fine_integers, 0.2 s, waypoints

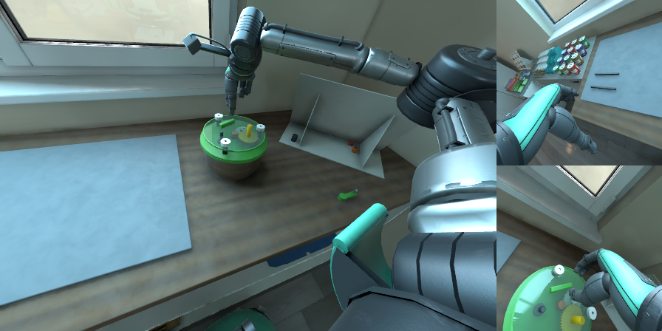R 584 -312 198, 3 -1 -100, 88 -47 4, 32, tips 15 23 124, 24 70 125, 7 70 126, -10 40 66, -22 39 60. L 389 428 212, 0 0 -100, -86 -51 0, 96, tips 15 12 123, 21 -106 124, 4 -106 125, -13 -107 122, -28 -104 102. Base. Head -35 35. Camera 161 -50 448, 54 -47 -70, -56 -82 12
58417,-31235,19754,26707,15962,334,3181,1486,2302,12439,2364,6978,12518,665,6988,12566,-1011,3994,6583,-2155,3922,5959,38888,42849,21223,27218,-15604,25,9600,1508,1201,12308,2107,-10567,12423,401,-10620,12530,-1251,-10690,12154,-2811,-10439,10220,0,0,0,-6047,6096

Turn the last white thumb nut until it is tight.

57951,-30874,19817,25340,18148,492,3137,1525,2350,12473,2367,6983,12516,662,6981,12569,-1017,3994,6595,-2099,3944,5880,38883,42849,21218,27223,-15605,26,9600,1508,1201,12308,2107,-10567,12423,401,-10620,12530,-1251,-10690,12154,-2811,-10439,10220,2,-2,0,-6050,6092
